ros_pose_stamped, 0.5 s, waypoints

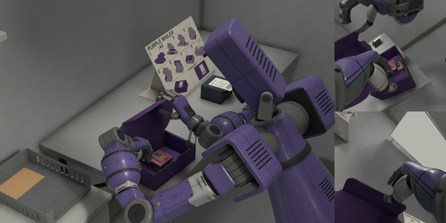R 534 -13 275, 97 2 -26, 26 -5 96, 31, tips 15 24 124, 21 70 125, 4 70 126, -12 70 121. L 497 123 109, -2 -16 -99, -10 98 -16, 29, tips 15 -25 124, 21 -69 125, 4 -69 125, -13 -70 122. Base. Camera -507 1189 1273, 54 -64 -54, -77 -64 0
right_pose: {position: {x: 0.5335, y: -0.0129, z: 0.2748}, orientation: {x: 0.570, y: 0.552, z: 0.448, w: 0.412}}
right_gripper: {position: 0.0311}
right_thumb: {thumb_x: 0.0151, thumb_y: 0.0238, thumb_z: 0.1241}
right_index: {index_x: 0.0209, index_y: 0.0697, index_z: 0.1255}
right_middle: {middle_x: 0.0041, middle_y: 0.0700, middle_z: 0.1255}
right_ring: {ring_x: -0.0120, ring_y: 0.0702, ring_z: 0.1214}
left_pose: {position: {x: 0.4972, y: 0.1225, z: 0.1088}, orientation: {x: 0.047, y: -0.995, z: 0.082, w: 0.015}}
left_gripper: {position: 0.0295}
left_thumb: {thumb_x: 0.0147, thumb_y: -0.0246, thumb_z: 0.1240}
left_index: {index_x: 0.0213, index_y: -0.0691, index_z: 0.1253}
left_middle: {middle_x: 0.0040, middle_y: -0.0691, middle_z: 0.1252}
left_ring: {ring_x: -0.0128, ring_y: -0.0696, ring_z: 0.1217}
base: {forward: 0.0000, left: 0.0000, turn_left: 0.000}

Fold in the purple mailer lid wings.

right_pose: {position: {x: 0.5725, y: -0.0185, z: 0.3025}, orientation: {x: 0.647, y: 0.584, z: 0.419, w: 0.255}}
right_gripper: {position: 0.0326}
right_thumb: {thumb_x: 0.0153, thumb_y: 0.0239, thumb_z: 0.1241}
right_index: {index_x: 0.0209, index_y: 0.0708, index_z: 0.1255}
right_middle: {middle_x: 0.0041, middle_y: 0.0701, middle_z: 0.1255}
right_ring: {ring_x: -0.0120, ring_y: 0.0709, ring_z: 0.1214}
left_pose: {position: {x: 0.5071, y: 0.1323, z: 0.1276}, orientation: {x: 0.212, y: -0.966, z: 0.130, w: 0.069}}
left_gripper: {position: 0.0301}
left_thumb: {thumb_x: 0.0148, thumb_y: -0.0243, thumb_z: 0.1240}
left_index: {index_x: 0.0213, index_y: -0.0692, index_z: 0.1253}
left_middle: {middle_x: 0.0041, middle_y: -0.0689, middle_z: 0.1252}
left_ring: {ring_x: -0.0128, ring_y: -0.0697, ring_z: 0.1216}
base: {forward: 0.0004, left: -0.0002, turn_left: 0.000}
